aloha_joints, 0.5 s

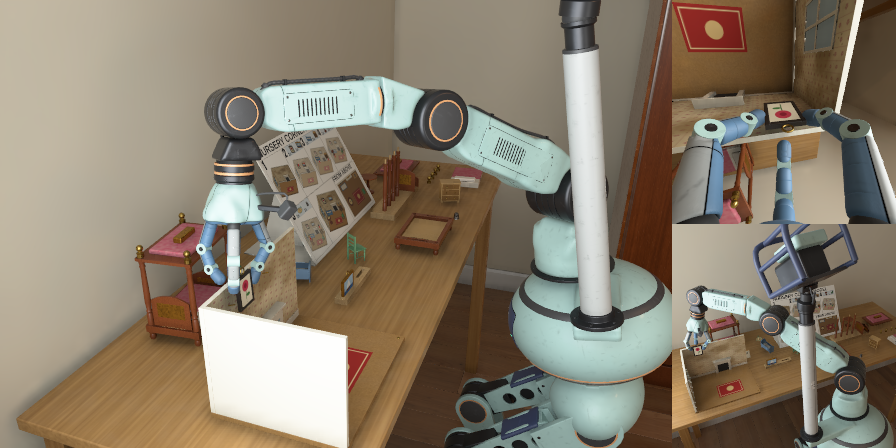R joints -50 48 33 2 84 -11, 417 540 211, -4 22 -97, 51 84 17, 42, tips 0 -32 147, 27 16 146, -21 12 145. Torso joints 174. Base. Camera -43 1258 666, 34 -85 -40, -93 -37 -2
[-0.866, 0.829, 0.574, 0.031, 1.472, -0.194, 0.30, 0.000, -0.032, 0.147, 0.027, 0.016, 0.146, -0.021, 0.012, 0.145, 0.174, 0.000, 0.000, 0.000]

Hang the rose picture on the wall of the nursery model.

[-0.861, 0.867, 0.647, 0.033, 1.362, -0.202, 0.19, 0.000, -0.027, 0.145, 0.023, 0.010, 0.145, -0.022, 0.012, 0.144, 0.174, 0.000, 0.000, 0.000]
